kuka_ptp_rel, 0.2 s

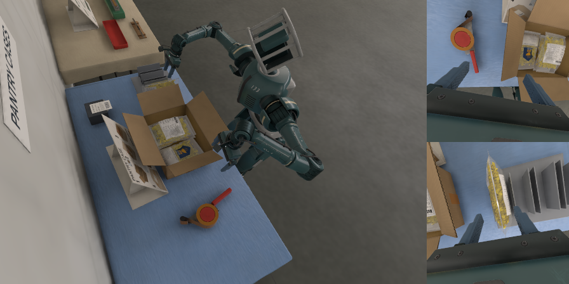R joints 88 82 -79 114 84 -77 26, 454 -379 231, 37 5 -93, 11 -99 -1, 62. L joints 140 76 -112 111 110 -93 38, 403 339 360, 26 -17 -95, 1 -98 18, 110. Torso joints 366. Base. Camera 706 829 1240, -28 -52 -81, -94 33 11

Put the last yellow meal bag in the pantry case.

R: PTP_REL {A1 -1.81, A2 -0.76, A3 -0.97, A4 -0.85, A5 -1.49, A6 2.32, A7 0.13}
L: PTP_REL {A1 -0.08, A2 -0.07, A3 -0.04, A4 -0.14, A5 -0.01, A6 0.06, A7 -0.09}
